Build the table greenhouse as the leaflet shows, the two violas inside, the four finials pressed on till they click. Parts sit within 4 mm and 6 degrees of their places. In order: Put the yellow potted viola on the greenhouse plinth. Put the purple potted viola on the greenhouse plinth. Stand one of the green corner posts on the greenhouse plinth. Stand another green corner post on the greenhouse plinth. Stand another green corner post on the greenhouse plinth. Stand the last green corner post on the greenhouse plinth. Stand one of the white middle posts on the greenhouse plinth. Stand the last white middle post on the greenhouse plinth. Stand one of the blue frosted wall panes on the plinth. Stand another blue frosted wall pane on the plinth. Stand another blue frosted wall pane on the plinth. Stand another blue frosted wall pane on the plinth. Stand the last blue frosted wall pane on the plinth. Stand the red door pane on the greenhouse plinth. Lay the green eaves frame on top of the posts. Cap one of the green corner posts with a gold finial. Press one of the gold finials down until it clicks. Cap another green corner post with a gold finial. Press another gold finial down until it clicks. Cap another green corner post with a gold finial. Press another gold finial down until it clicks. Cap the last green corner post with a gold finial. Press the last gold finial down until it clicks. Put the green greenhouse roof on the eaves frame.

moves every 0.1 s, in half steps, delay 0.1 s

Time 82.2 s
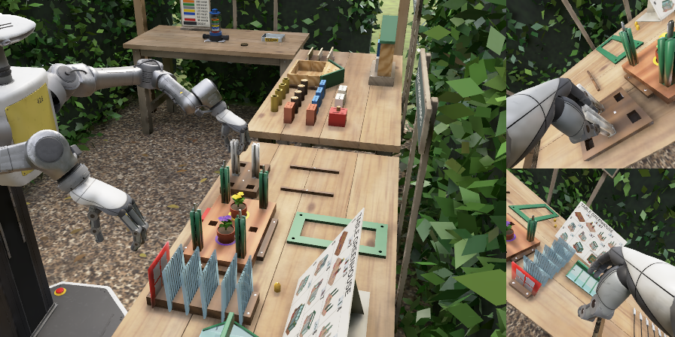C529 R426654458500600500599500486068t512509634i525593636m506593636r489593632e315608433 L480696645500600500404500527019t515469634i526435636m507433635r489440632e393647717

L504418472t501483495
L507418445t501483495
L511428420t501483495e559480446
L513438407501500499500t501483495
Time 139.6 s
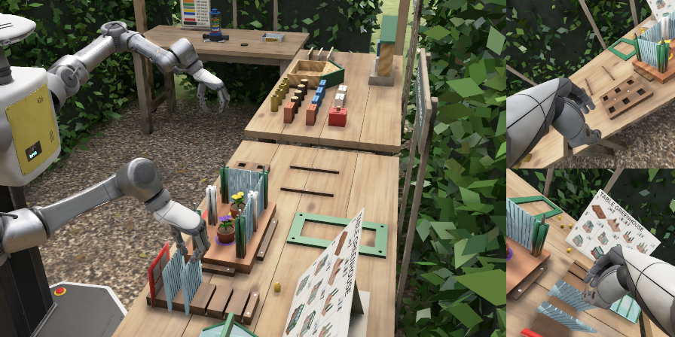C529 R458689488500600500596500474015t516535634i525566635m507566635r489566632e360645442 L458670675500600499403501524042t514478634i525420635m506420635r489420632e360617734

R493554501t501503500i500497500m500496500r500496500
R496540501t501505500i500495500m500495500r500494500
R497522500i500495500m500495500r500494500
Rt501504500i500495500m500495500r500494500
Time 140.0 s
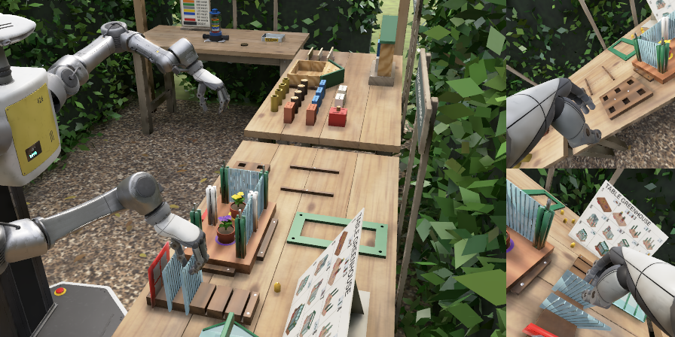C529 R457699489500600500597500474010t516537634i525563636m507563635r489563632e359650442 L458670675500600499403501524042t514478634i525420635m506420635r489420632e360617734

Rt501504500i500495500m500495500r500494500
Rt501504500i500494500m500494500
Rt500502499i499498499m500499499r500498499
Rt501508497i499497498m499499498r500497499
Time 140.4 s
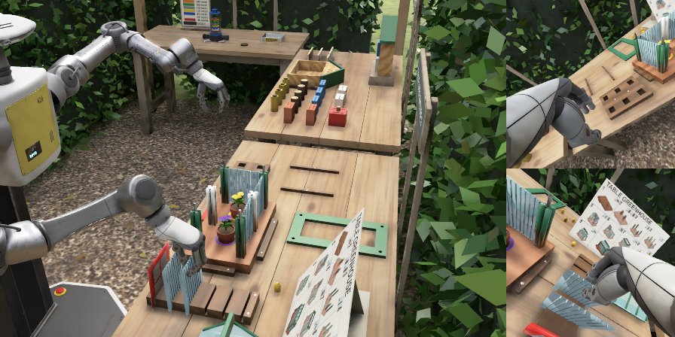C529 R457700489500600500596500474001t517540635i525558636m507558636r489557632e359651442 L458670675500600499403501524042t514478634i525420635m506420635r489420632e360617734

Rt501514495i499496497m499498498
Rt501515495i499494498
Rt501514496i499494498m500496499r500496498
R497492500t501513495
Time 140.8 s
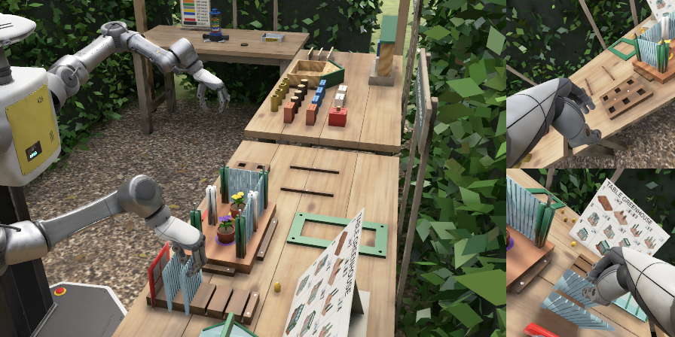C529 R457700489500600500597500474000t517541634i525557635m506558635r489557632e359651442 L458670675500600499403501524042t514478634i525420635m506420635r489420632e360617734

R499480501t501513495m500496498
R500460500500500500500t501513495
R501440501500498500500t501513495r500497499
R510434505500490500500t501514495
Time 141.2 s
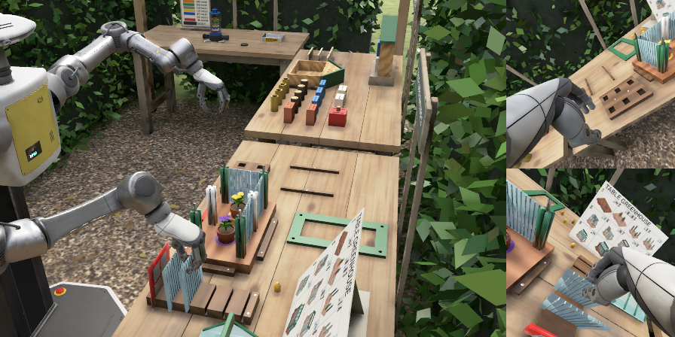C529 R457696489500600500597500474000t517541634i525557635m506557635r489556632e359649442 L458670675500600499403501524042t514478634i525420635m506420635r489420632e360617734

R523440514500478500500t501513496i498493497m500497499e521464505
R536446519500468500500t500513496
R541450522501462499500t500513496
R541452522501460499500t500513495
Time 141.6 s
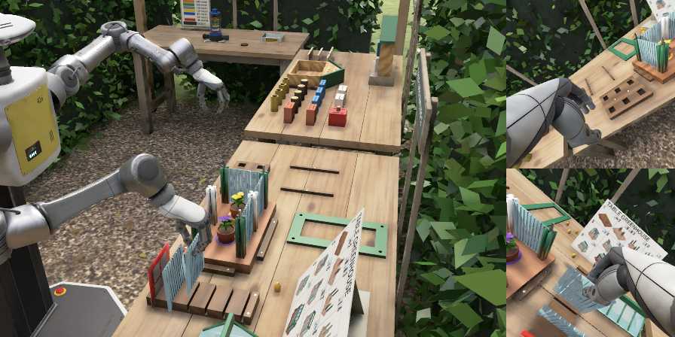C529 R461684491500600500599500487000t517542634i524558635m507557635r489555632e363642443 L458670675501600499403501524042t514478634i525420635m506420635r489420632e360617734

R539452522503458500500t500513495i499492497
R534452523504460499500t500512495
R530454524504460499500t500512496
R527456524503460497500t500512496
